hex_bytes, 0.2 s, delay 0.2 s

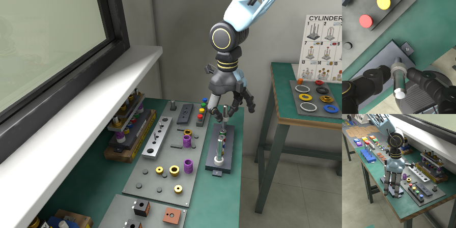R 155 483 630, 4 100 1, 87 -4 49, 22, tips 0 -24 176, 30 95 177, 0 21 178, -30 94 177. Camera 561, -4 60 80, 100 7 0

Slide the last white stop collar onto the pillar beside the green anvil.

8007FC877800800800F3E800800800800800800800800800800800800
